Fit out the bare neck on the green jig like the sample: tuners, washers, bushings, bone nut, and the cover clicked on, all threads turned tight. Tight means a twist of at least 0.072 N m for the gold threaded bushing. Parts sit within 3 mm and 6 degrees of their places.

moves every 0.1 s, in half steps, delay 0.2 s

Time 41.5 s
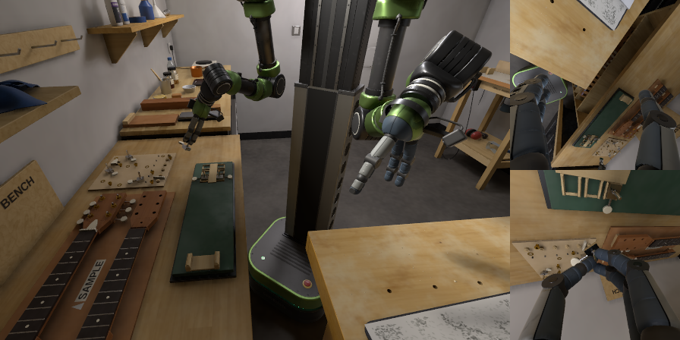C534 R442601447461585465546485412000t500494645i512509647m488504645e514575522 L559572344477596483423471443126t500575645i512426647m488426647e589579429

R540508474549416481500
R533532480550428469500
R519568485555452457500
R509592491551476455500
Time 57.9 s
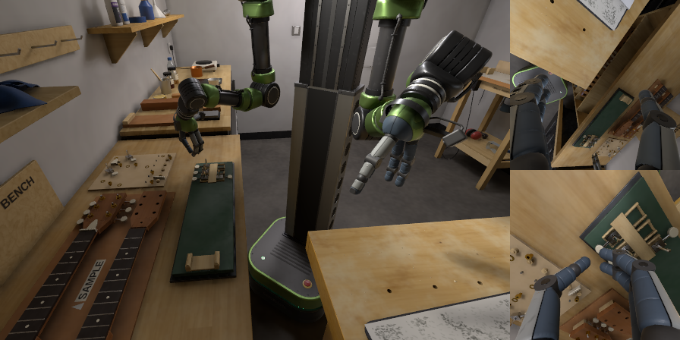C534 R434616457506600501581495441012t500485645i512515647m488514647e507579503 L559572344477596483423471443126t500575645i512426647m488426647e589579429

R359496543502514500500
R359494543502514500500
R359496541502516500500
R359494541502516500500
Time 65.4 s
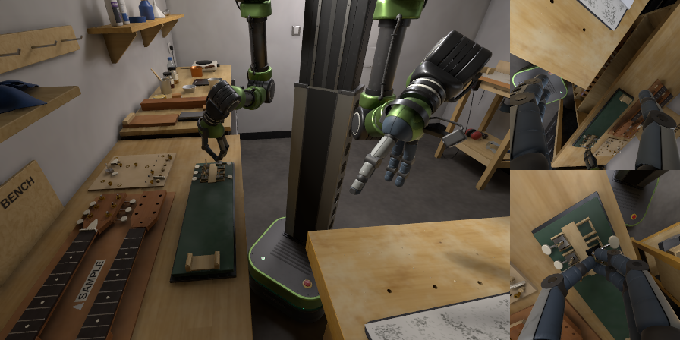C534 R465617443507600506596495471000t500493645i512508647m488504645e505578514 L559572344477596483423471443126t500575645i512426647m488426647e589579429

R500510502
hold
hold
hold
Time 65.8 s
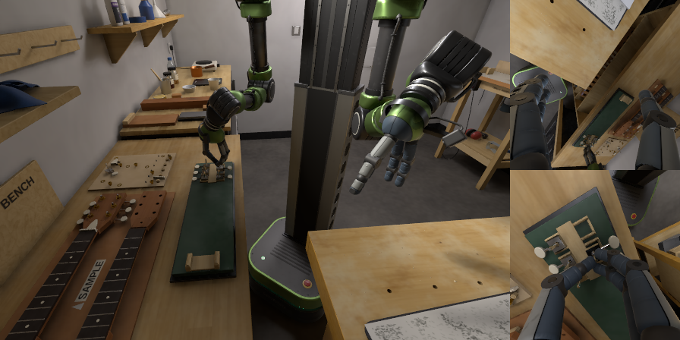C534 R465621443508600506595494471000t500493645i512508647m488504645e506577515 L559572344477596483423471443126t500575645i512426647m488426647e589579429

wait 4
R500500502
hold
hold
R500504504500500494500
R498510506499498490500
R498512506499498490500
R498512504
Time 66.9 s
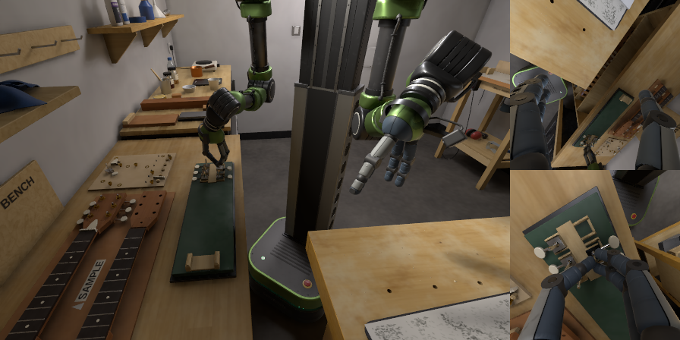C534 R465622443509599506595493471000t500493645i512508647m488504645e506577515 L559572344477596483423471443126t500575645i512426647m488426647e589579429

R500510502500500498500
R500510502
R502510502
R502510502
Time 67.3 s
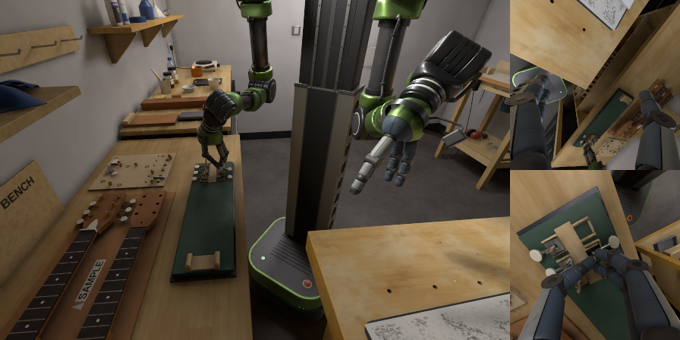C534 R464624444513599506595489472000t500493645i512508647m488504645e506577515 L559572344477596483423471443126t500575645i512426647m488426647e589579429

hold
hold
R500500502
hold
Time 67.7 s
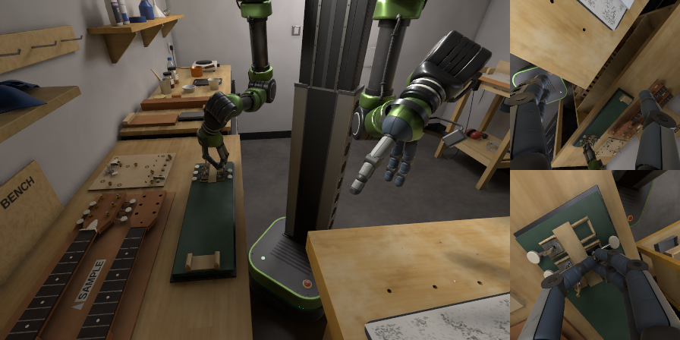C534 R464625444513599506595490471000t500493645i512508647m488504645e506577515 L559572344477596483423471443126t500575645i512426647m488426647e589579429

hold
Rt500502500i500496499m500499500
Rt500499500i500499500m500499500
Rt500498500i500501500m500502500
Rt500497500i500503500m500503500
Rt500496500i500504500m500505500
Rt500494500i500506500m500508501
Ri500504499m500507501
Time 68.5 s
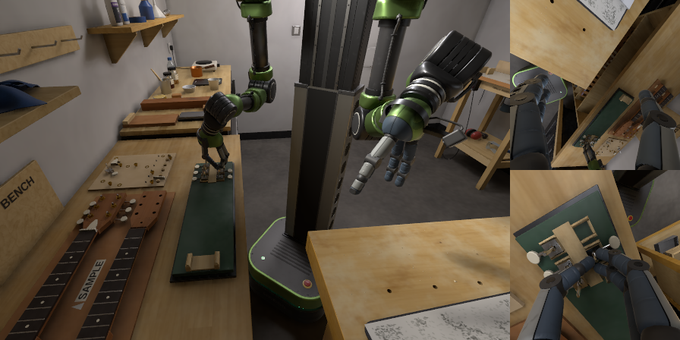C534 R464625444513599506595490471000t500490645i512510647m488506645e506577515 L559572344477596483423471443126t500575645i512426647m488426647e589579429

Rm500505501
Rt500498500m500503500
Rm500502500
R500486502
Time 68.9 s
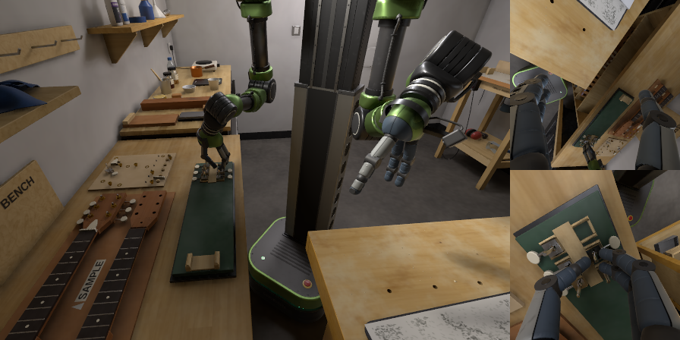C534 R464625444513599506595490471012t500485645i512515646m488513646e506577515 L559572344477596483423471443126t500575645i512426647m488426647e589579429

R500464502
R478450505500502500500
R439448506500508500500
R397458510500514502500
R369474510502518502500
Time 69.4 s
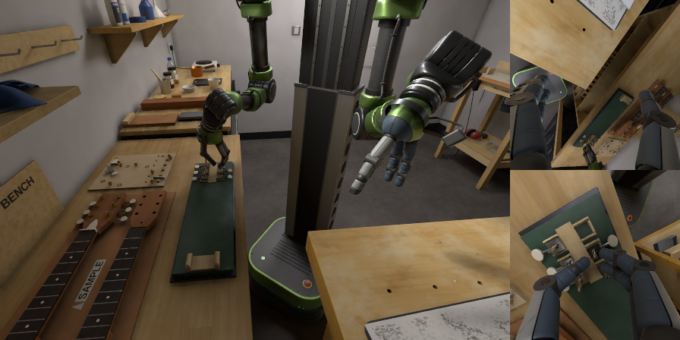C534 R464621444513599506595490471013t500484645i512515646m488514646e506578514 L559572344477596483423471443126t500575645i512426647m488426647e589579429

R353486513502518502500
R347492512502520504500
R345494514502520504500
R347494514502522504500
